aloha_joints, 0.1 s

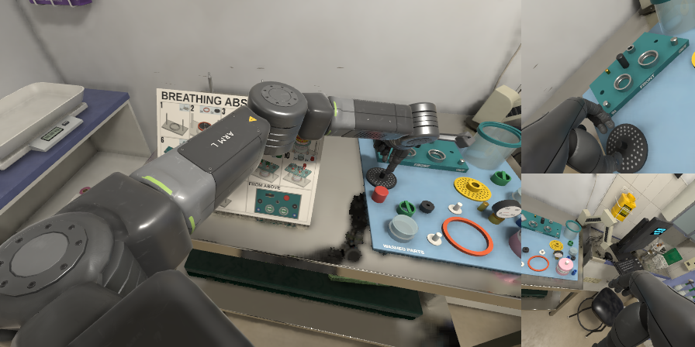R joints 122 65 -60 94 89 -115 28, 366 -388 482, 0 0 -100, 100 0 0, 96, tips 15 -12 123, 21 106 124, 4 106 125, -13 107 122, -28 104 102. L joints 88 12 -101 53 59 -65 74, 676 116 70, 0 0 -100, -93 -37 0, 37, tips 15 -21 124, 23 -73 126, 6 -73 126, -10 -40 66, -22 -39 60. Torso joints 376. Base. Head 41 45. Camera 55 51 548, 53 47 -71, 66 -75 0
[1.537, 0.214, -1.763, 0.933, 1.037, -1.142, 1.288, 0.38, 0.015, -0.021, 0.124, 0.023, -0.073, 0.126, 0.006, -0.073, 0.126, -0.010, -0.040, 0.066, -0.022, -0.039, 0.060, 2.123, 1.133, -1.040, 1.639, 1.558, -2.015, 0.493, 1.00, 0.015, -0.012, 0.123, 0.021, 0.106, 0.124, 0.004, 0.106, 0.125, -0.013, 0.107, 0.122, -0.028, 0.104, 0.102, 0.376, 0.000, 0.000, 0.000, 0.720, 0.787]

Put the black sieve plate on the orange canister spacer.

[1.518, 0.202, -1.784, 0.911, 1.036, -1.114, 1.299, 0.38, 0.015, -0.021, 0.124, 0.023, -0.073, 0.126, 0.006, -0.073, 0.126, -0.010, -0.040, 0.066, -0.021, -0.040, 0.059, 2.113, 1.143, -1.040, 1.654, 1.561, -2.007, 0.497, 1.00, 0.015, -0.012, 0.123, 0.021, 0.106, 0.124, 0.004, 0.106, 0.125, -0.013, 0.107, 0.122, -0.028, 0.104, 0.102, 0.380, 0.000, 0.000, 0.000, 0.719, 0.787]
